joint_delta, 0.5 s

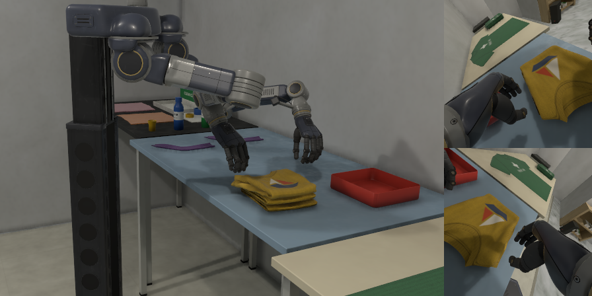R joints -7 76 -108 104 54 -110 164, 342 10 113, 10 9 -99, 69 -73 0, 36, tips 15 21 124, 21 72 126, 4 73 125, -12 73 121, -28 75 109. L joints 39 50 -58 72 72 -78 -41, 543 148 112, -13 -8 -99, -51 86 -1, 36, tips 15 -22 124, 21 -73 125, 4 -72 125, -12 -73 122, -28 -75 109. Torso joints 626. Base. Camera 480 -1511 564, -12 96 -25, 99 13 2

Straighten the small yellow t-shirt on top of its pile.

R469490502481510494524501t500499500i500500500m500499500r500500500l500500500 L525494488505505500484501t500500500i500500500m500500500r500500500l500500500 B500500500
